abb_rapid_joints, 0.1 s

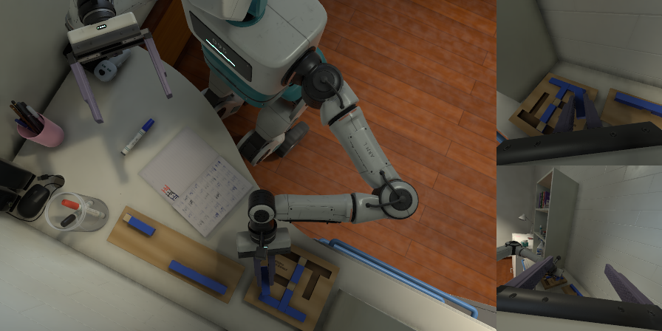R joints 67 21 -18 129 -106 75 16, 396 22 433, 39 91 -9, 92 -39 7, 128. L joints 82 78 -85 125 -138 93 96, 472 471 82, 46 54 -71, 76 -65 1, 21. Torso joints 212. Base. Camera 429 350 1104, -14 -12 -98, -69 72 1
T_ROB_R: MoveAbsJ [66.7,20.9,-17.9,129.1,-106.4,74.6,16.3], vmax, fine, tool0;
T_ROB_R: g_MoveTo 128.0;
T_ROB_L: MoveAbsJ [81.7,77.7,-85.4,125.1,-138.3,93.3,96.4], vmax, fine, tool0;
T_ROB_L: g_MoveTo 20.6;
Set_torso [211.9];
Set_base [0.0,0.0,0.0];

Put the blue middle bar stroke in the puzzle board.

T_ROB_R: MoveAbsJ [66.6,20.9,-17.9,129.0,-106.4,74.5,16.3], vmax, fine, tool0;
T_ROB_L: MoveAbsJ [81.4,73.0,-84.7,121.5,-137.4,101.1,102.8], vmax, fine, tool0;
T_ROB_L: g_MoveTo 0.0;
Set_base [-0.3,0.0,0.0];
